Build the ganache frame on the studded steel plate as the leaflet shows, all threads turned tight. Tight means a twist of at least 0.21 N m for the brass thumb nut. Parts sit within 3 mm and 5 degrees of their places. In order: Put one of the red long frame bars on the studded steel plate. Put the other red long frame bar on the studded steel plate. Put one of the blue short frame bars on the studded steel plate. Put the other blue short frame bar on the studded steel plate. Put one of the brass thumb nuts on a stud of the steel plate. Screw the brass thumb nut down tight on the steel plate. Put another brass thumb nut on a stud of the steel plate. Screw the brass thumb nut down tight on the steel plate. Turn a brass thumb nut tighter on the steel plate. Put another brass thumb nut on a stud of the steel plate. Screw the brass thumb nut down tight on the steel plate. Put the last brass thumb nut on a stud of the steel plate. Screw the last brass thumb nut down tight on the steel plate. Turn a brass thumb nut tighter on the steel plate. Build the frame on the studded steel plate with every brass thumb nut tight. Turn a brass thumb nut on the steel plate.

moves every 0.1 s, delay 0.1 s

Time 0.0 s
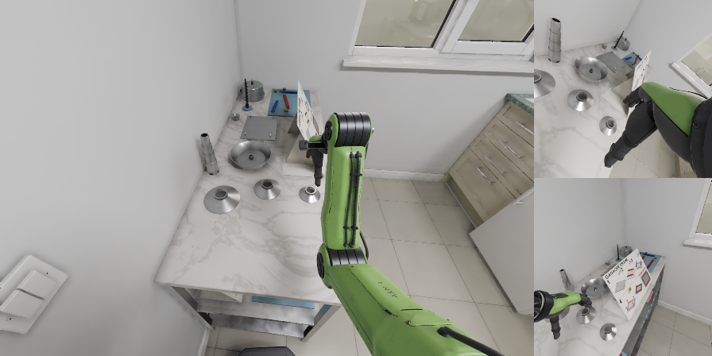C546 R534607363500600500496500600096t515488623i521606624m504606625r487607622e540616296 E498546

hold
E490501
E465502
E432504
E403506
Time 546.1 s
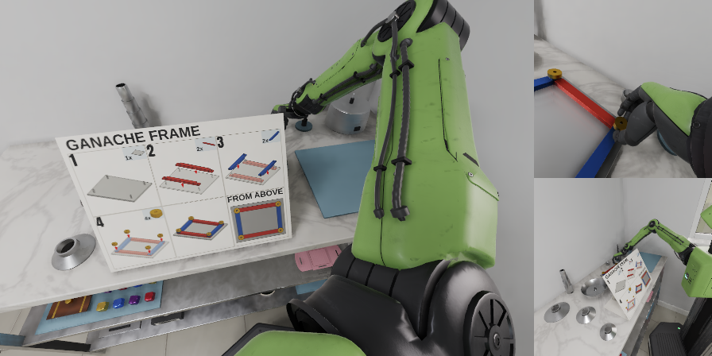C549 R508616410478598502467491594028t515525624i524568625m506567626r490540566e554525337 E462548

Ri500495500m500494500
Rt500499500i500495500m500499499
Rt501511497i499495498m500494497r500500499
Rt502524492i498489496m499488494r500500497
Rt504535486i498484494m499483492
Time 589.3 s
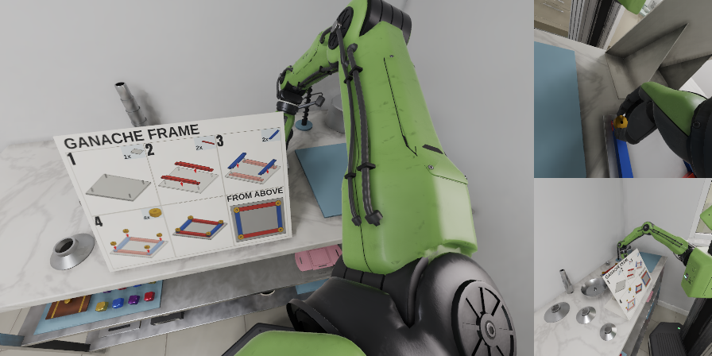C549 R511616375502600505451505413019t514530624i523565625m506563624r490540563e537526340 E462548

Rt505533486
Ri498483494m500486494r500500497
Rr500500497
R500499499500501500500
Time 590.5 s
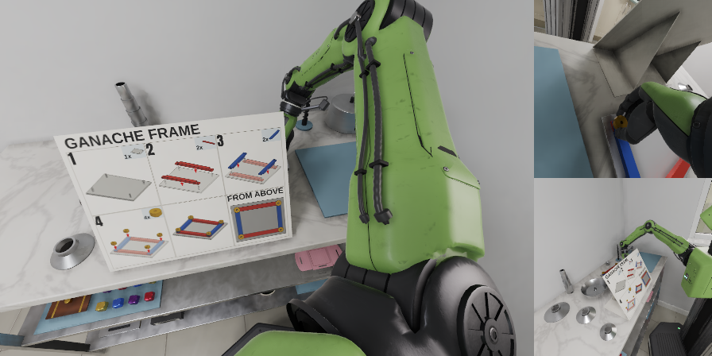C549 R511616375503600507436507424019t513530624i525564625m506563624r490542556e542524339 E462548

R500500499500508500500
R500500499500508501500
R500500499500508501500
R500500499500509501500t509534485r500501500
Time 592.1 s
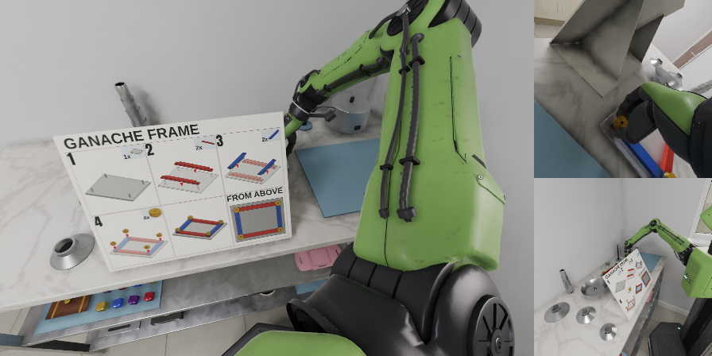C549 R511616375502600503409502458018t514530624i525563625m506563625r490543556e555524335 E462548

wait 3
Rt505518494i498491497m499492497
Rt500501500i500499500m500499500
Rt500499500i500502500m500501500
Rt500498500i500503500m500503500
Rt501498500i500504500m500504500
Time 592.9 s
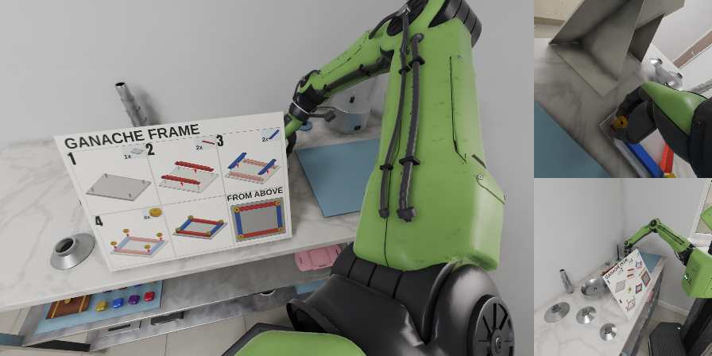C549 R511616375502600503409503458022t513527625i525564625m506564625r490543556e555524336 E462548

Rt501493500i500507500m500507500r500499502
Ri499505500r500498506
Rt501496500r500497507
Ri499501500r500498506
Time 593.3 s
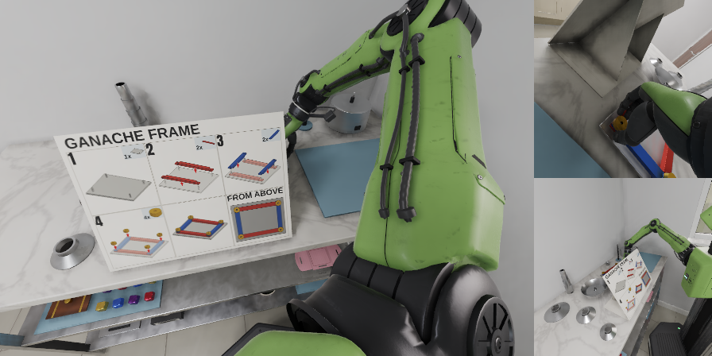C549 R511616375502600503409503458034t514522625i525570625m506571625r490542558e555524336 E462548

Rr500499504
Rt500501500r500500503
hold
hold
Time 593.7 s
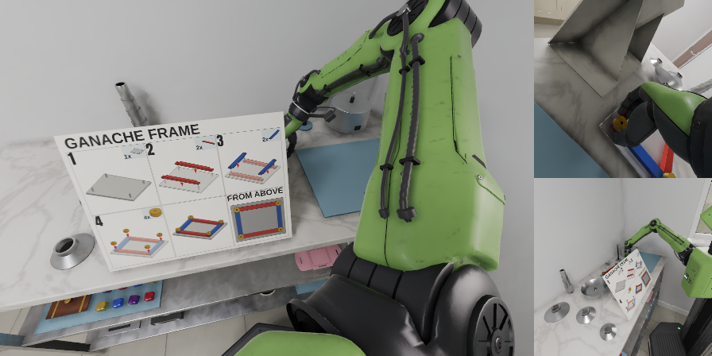C549 R511616375502600503409503458035t515521624i524571625m506572625r490540566e555524336 E462548

Rt500499500i500502501m500499500
Rt500492501i498511502m499492496
Rt500480501i496520502m499475477
Rt500474500i495528499m499474462
Rt500475498i494523497m502482460
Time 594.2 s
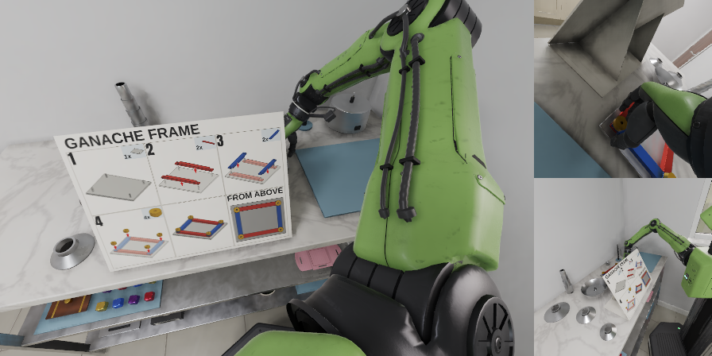C549 R511616375502600503409503458049t515509626i521586627m502560616r490540566e556524336 E462548

Rt500483497i494514496m504487465
Ri496505498
Rm500499494
Rm500499497
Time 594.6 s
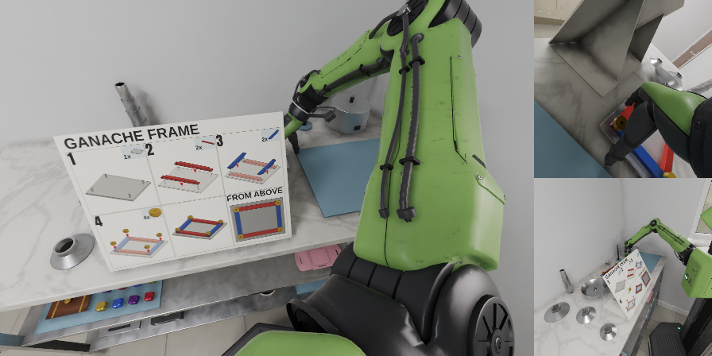C549 R511616375502600503409503458070t515488623i515603625m506544576r490540566e555524336 E462548

R499499500500501500500t500510502i500494501
R500499500499503501500t500517501i500488501m500500499
R500498499499506501500t500516501i500488500
R500498500498507501500t500511500
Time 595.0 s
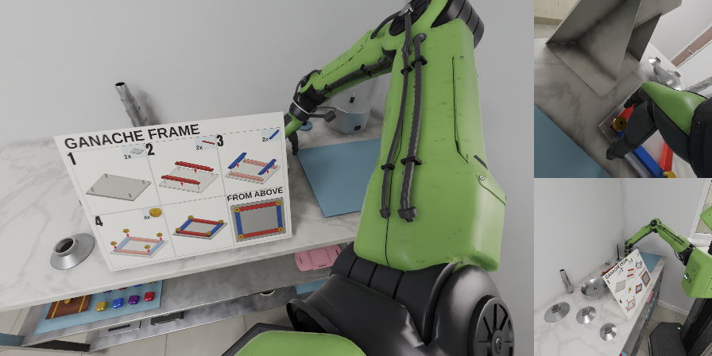C549 R511615375501600502408502461054t515500625i515594627m506543574r490540566e556524335 E462548

R500499500498506501500t500512500i500492499
R499500500499504501500t500513500i500487500
R499500500t500512500i500487500
R500500500t500499500i500496500
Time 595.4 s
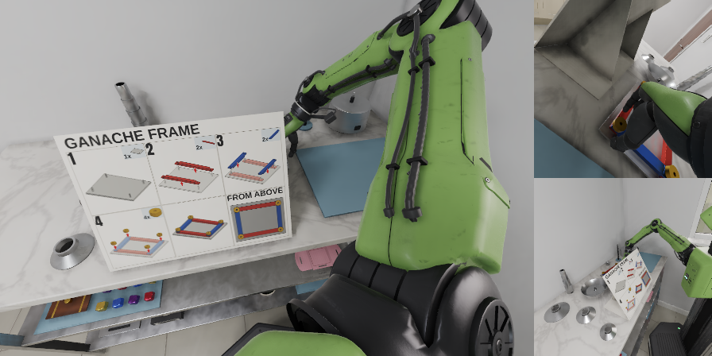C549 R510615375500600500405500468033t515514625i515581625m506543574r490540566e558524335 E462548

Rt501509499i501490499m500500499r500500499
Rt500502500i500496500m500500501r500500501
Rm500500501
Rt500505499i500494499m500501500r499500500
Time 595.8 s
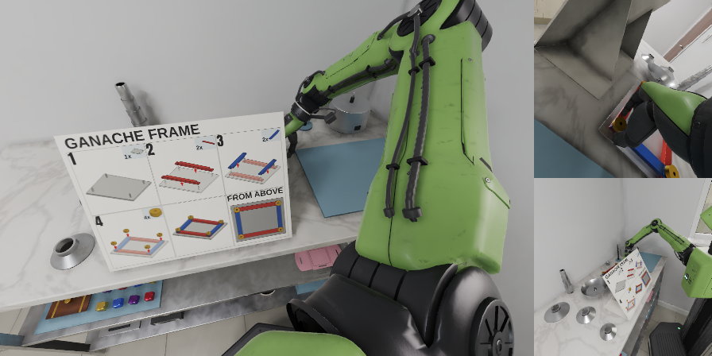C549 R511615375500600500405500468023t515520624i515573625m506543574r490540566e559524335 E462548

Rt501508499i501491499m500500497r500500497
Rt500504500i500497500m500500499r500500499
Rt500502501i500499501m500500501r500500501
Rt499497501i499499501r500500502
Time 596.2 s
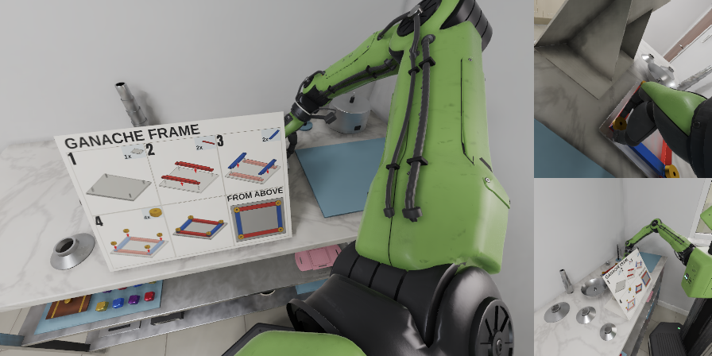C549 R511615375500600500405500468016t515525624i516568625m506543573r490540565e559524335 E462548

hold
Rt500497500i500496500
Ri500495500
Ri500495500
Rt500505499i500497499
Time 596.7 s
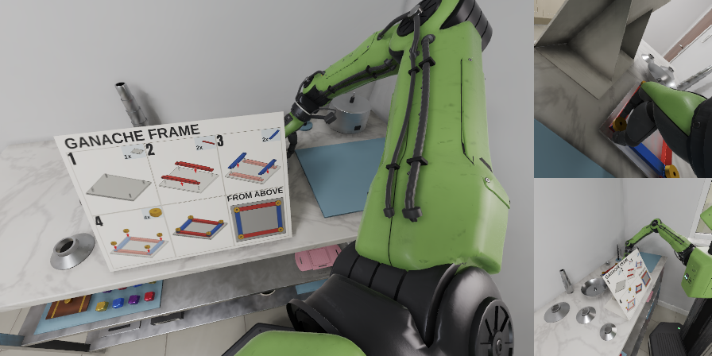C549 R511615375500600500405500468018t515522625i515565626m506544574r490540566e559524335 E462548

Rt501510499i501494498m500500498r500500498
Rt501514497i502490496m500500497r500500497
hold
Rt500511497i501489497m500500497r500500497
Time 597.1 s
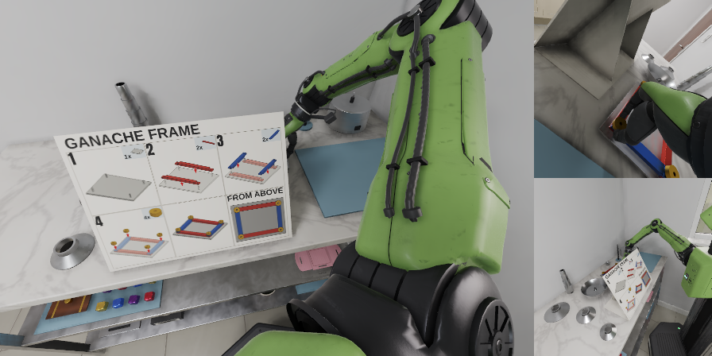C549 R511615375500600500405500468013t515526624i516564625m506544572r490540564e559524335 E462548

Rm500500497r500500497
Rt501511498m500500497
Rm500500497r500500497
hold
Rm500500497r500501497
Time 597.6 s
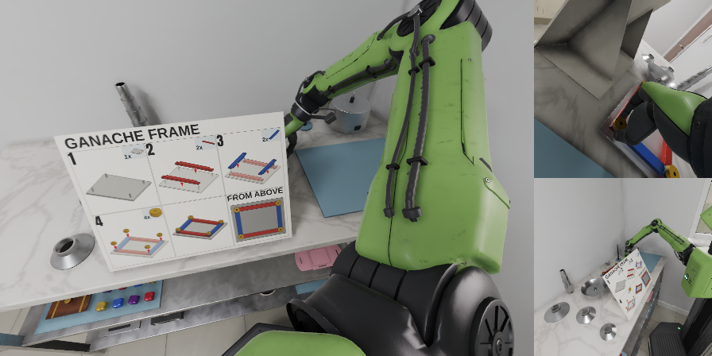C549 R511615375500600500405500468012t515527624i515564625m506544568r490540560e559524335 E462548

hold
Rm500500497r500501498
hold
hold
Rm500501498r500501499
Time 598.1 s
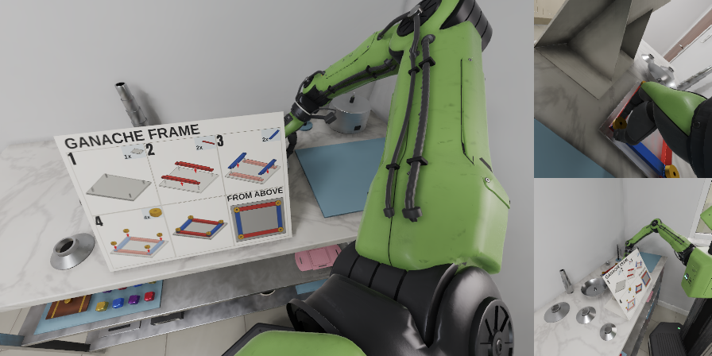C549 R511615375500600500405500468012t515527624i515564625m507544564r490541557e559524335 E462548

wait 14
Rt500507498i501493498m500500501r500500501
Rt500496500i500504500m500500502r500499502
Rt500495500i500505500m500500503r500499503
hold
Rm500500502r500500502
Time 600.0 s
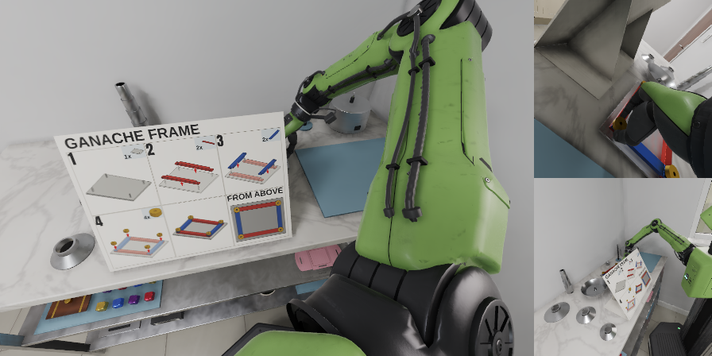C549 R511615375500600500405500468017t515524624i515567625m507545564r490541558e559524335 E462548

Rm500500502r500500502
Rt500501500i500499500
Rt500505499i500494499m500500502
Rt501512498i501488498r500500501
Rt501516497i502484497
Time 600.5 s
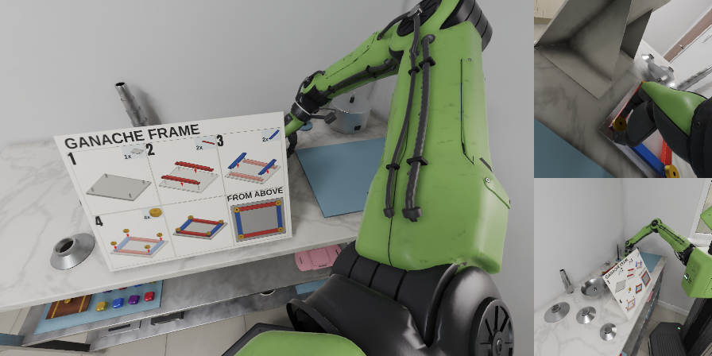C549 R511615375500600500405500468016t515525624i515566625m507545567r490541561e559524335 E462548

Rt498514498i502486497m500500501
Ri503486496
Rt497514497i504486496r500500501
Rt497515497
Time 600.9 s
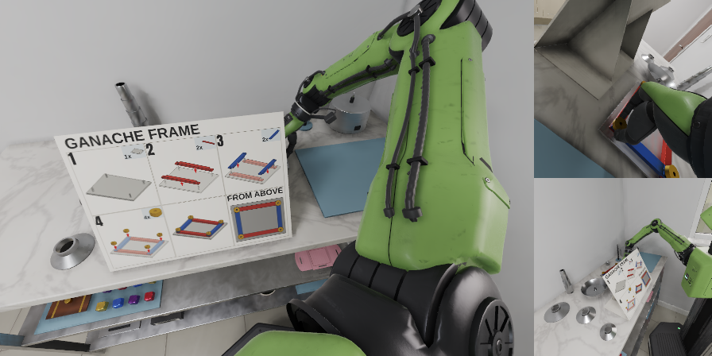C549 R511615375500600500405500468012t514527624i516564625m507545568r490541561e559524335 E462548

Rt496516497i504485496
Rt497517497i504485496m500500501
Rt498517497i503484496
Rt500517497i501484495
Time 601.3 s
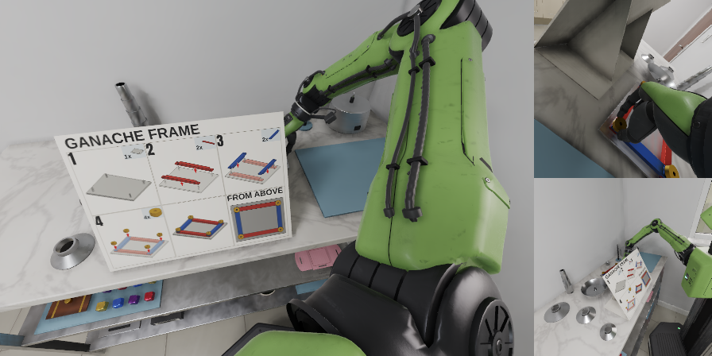C549 R511615375500600500405500468009t506529625i524562626m507545569r490541562e559524335 E462548

Rt502517497i499484495
Rt496502500i503497499
Rt495499500i504501500
Rt496497500i503502500
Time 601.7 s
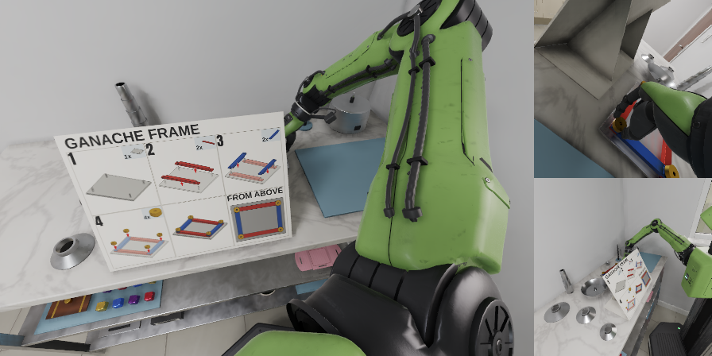C549 R511615375500600500405500468004t500533624i530559625m507545569r490541562e559524335 E462548

Rt501495500i500504500
Rt507492500i493507500
Rt514492500i487508500
Rt515494500i486506500
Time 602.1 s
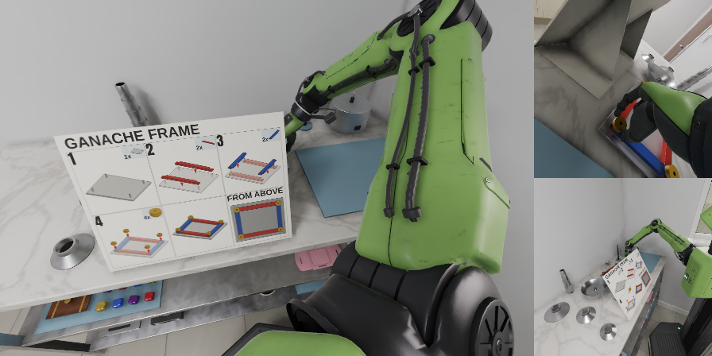C549 R511615375500600500405500468013t502527624i527565625m507545569r490541562e559524335 E462548

Rt510500499i490500499
Rt505508498i496492498
Rt502514497i500485497
Rt499515498i502485497
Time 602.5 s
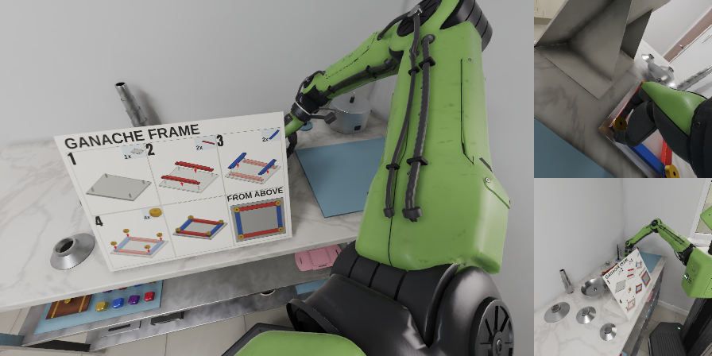C549 R511615375500600500405500468014t515526623i515565625m507545569r490541562e559524335 E462548

hold
Rt498514497i504486496
Rt497515497i504486496
Ri504486496
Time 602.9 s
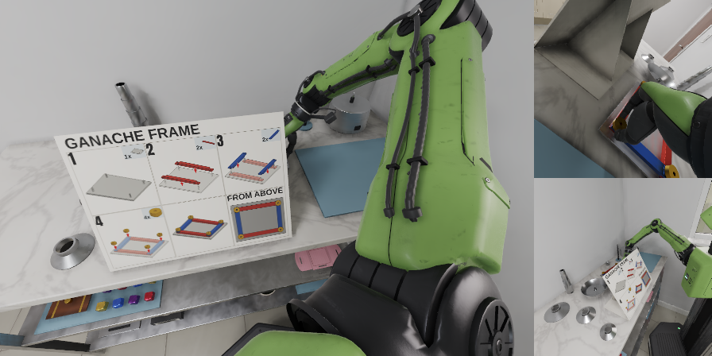C549 R511615375500600500405500468012t512527624i517564625m507545569r490541562e559524335 E462548

Rt498516497i504485496
Rt498517497i503485496
Rt500517497i502484495
Rt501517498
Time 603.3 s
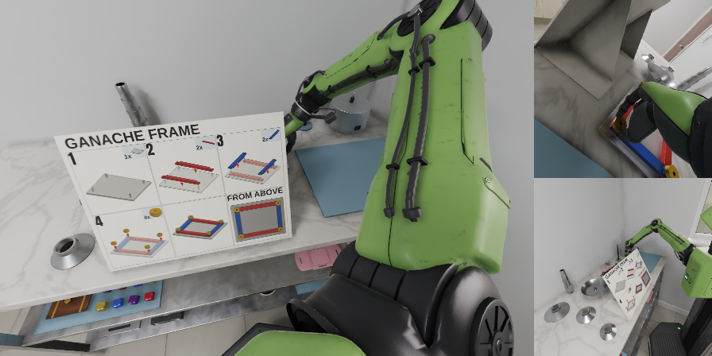C549 R511615375500600500405500468008t505530624i525561626m507545569r490541562e559524335 E462548

Rt496503500i503497500
Rt496500500i503500500
Rt495498500i504501500
Rt498497500i502503500
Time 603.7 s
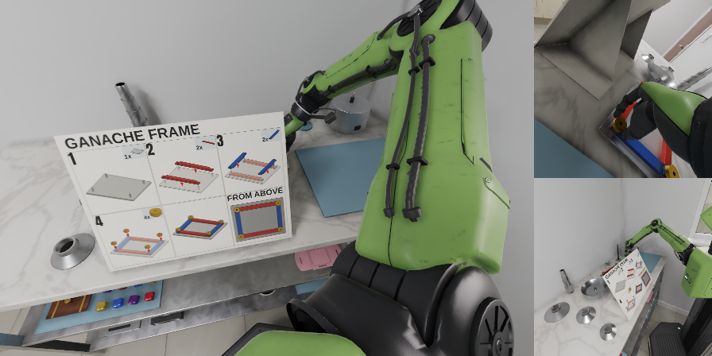C549 R511615375500600500405500468005t499532624i530560626m507545569r490541562e559524335 E462548

Rt504493500i496506500
Rt512492500i490508500
Rt516492500i486507500
Rt512497500i488502500
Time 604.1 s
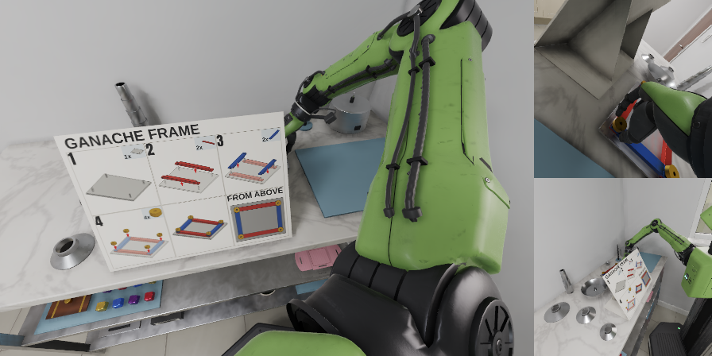C549 R511615375500600500405500468015t505526625i525566626m507545569r490541562e559524335 E462548

Rt507505499i493495499
Rt503513497i499487497
Rt502516497i501485497
Rt498514497i502486496
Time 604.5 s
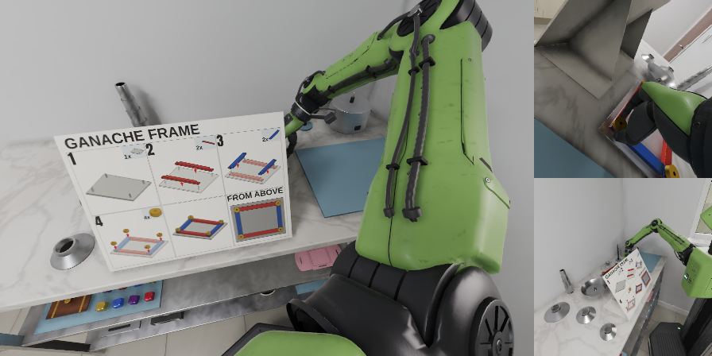C549 R511615375500600500405500468013t514527624i515565625m507545569r490541562e559524335 E462548

Ri503486496
Rt498514497i504486496
Rt498515497i505486496
Rt498516497i504485496
Rt499517497i504484495
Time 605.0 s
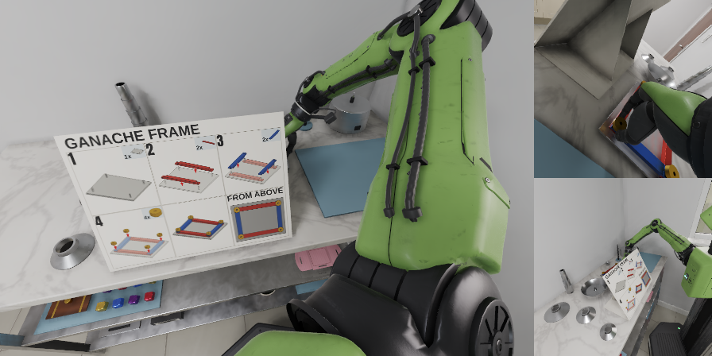C549 R511615375500600500405500468012t510527624i519564626m507545569r490541562e559524335 E462548

Rt500517497
Rt501517498i501484496
Rt503516498i498485496
Rt496502500i503498500
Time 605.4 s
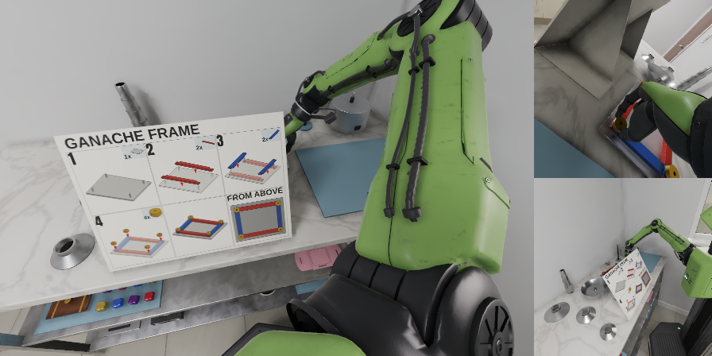C549 R511615375500600500405500468006t503532624i527560625m507545569r490541562e559524335 E462548

Rt495498500i504502500
hold
Rt501494500i499505500
Rt509492500i492507500
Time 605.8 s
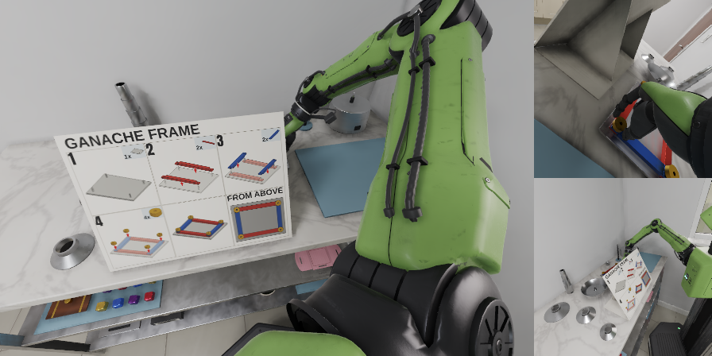C549 R511615375500600500405500468006t497532624i531560626m507545569r490541562e559524335 E462548

Rt515492500i486508500
Rt515494500i487505500
Rt510501499i492498499
Rt504509498i497490498
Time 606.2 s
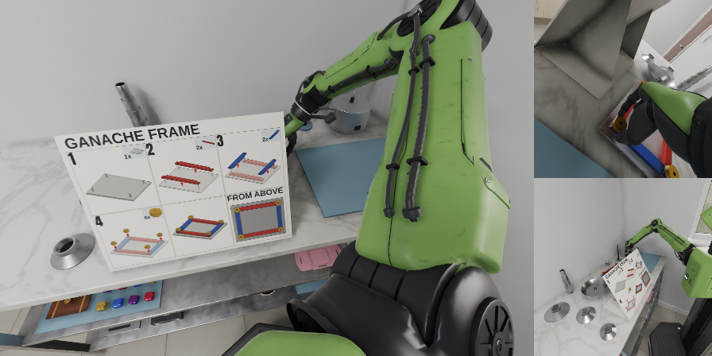C549 R511615375500600500405500468018t511524625i519568626m507545569r490541562e559524335 E462548

Rt502515497i501485497
Rt498515497i502485496
hold
Rt498514497i503486496
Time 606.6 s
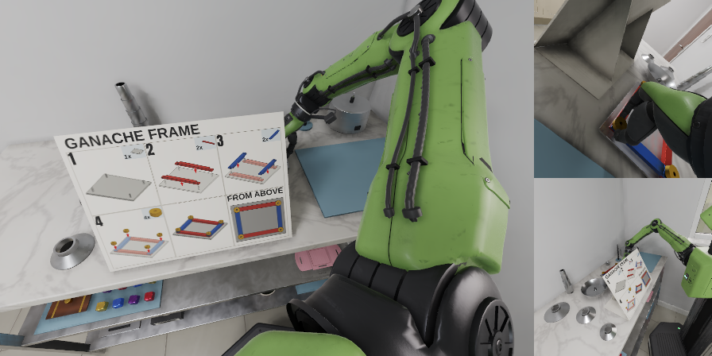C549 R511615375500600500405500468013t514527624i516564625m507545569r490541562e559524335 E462548

Rt497515497
Rt497516497i504485496
Rt497517497i504485495
Rt498517497i503484495
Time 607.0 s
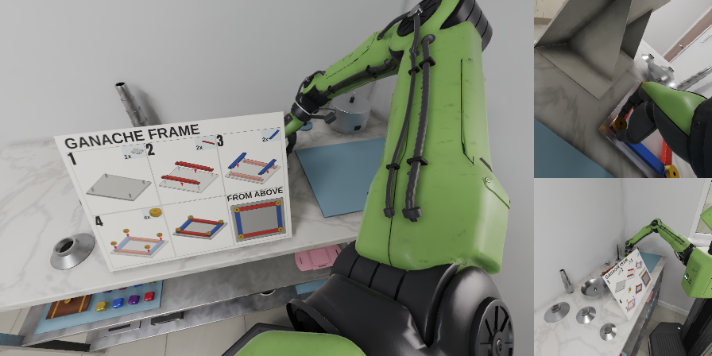C549 R511615375500600500405500468011t509528624i520563626m507545569r490541562e559524335 E462548

Rt500517497i502484495
Rt502517498i499484496
Rt497502500i503496500
Rt496499500i503500500
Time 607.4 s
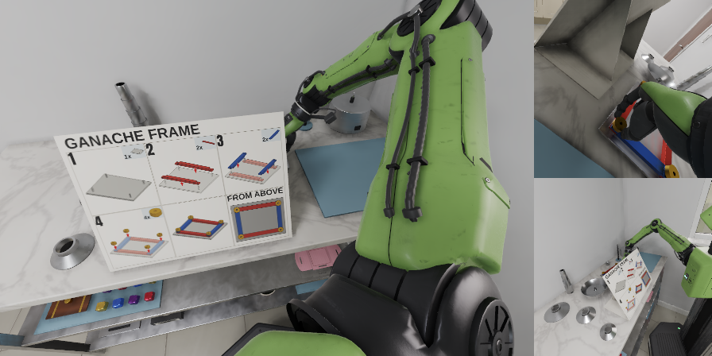C549 R511615375500600500405500468004t501533624i528559626m507545569r490541562e559524335 E462548

Rt496497500i504502499
Rt500496500i501503499
Rt506493500i495507500
Rt513492500i488508500
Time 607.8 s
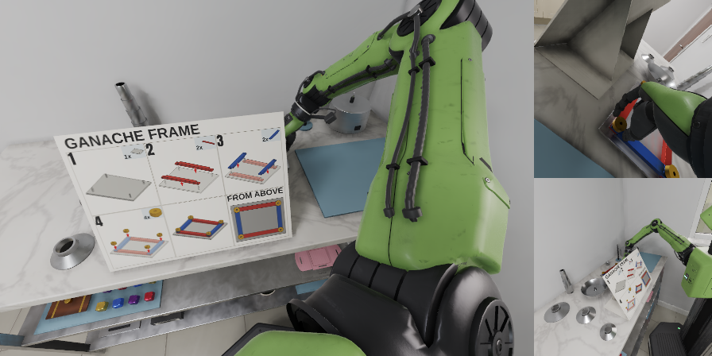C549 R511615375500600500405500468008t498530624i531561625m507545569r490541562e559524335 E462548

Rt515493500i485506500
Rt511498500i489501500
Rt506506499i495493499
Rt503514498i500486498
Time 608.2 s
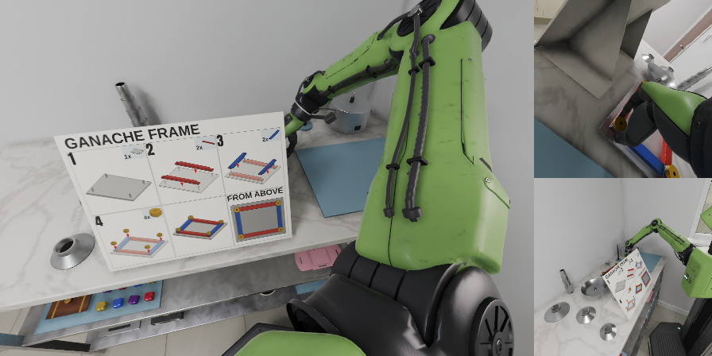C549 R511615375500600500405500468018t514524624i516568625m507545569r490541562e559524335 E462548

Rt502516497i502485497
Rt498514497i502486496
Ri503486496
Rt497514497i503486496
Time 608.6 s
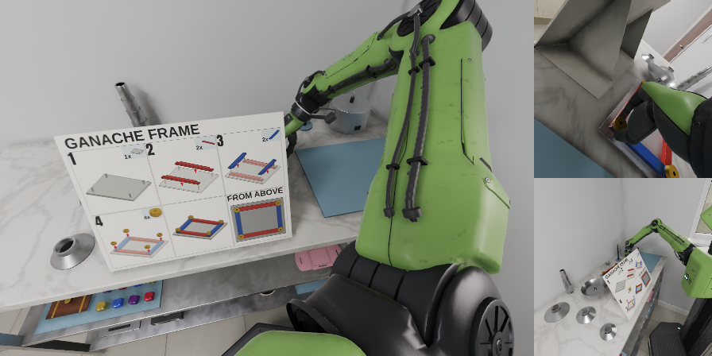C549 R511615375500600500405500468012t514527624i516564625m507545569r490541562e559524335 E462548

Rt497515497i504486496
Rt497516497i504485496
Rt498517497i504485496
Rt499517497i502484495
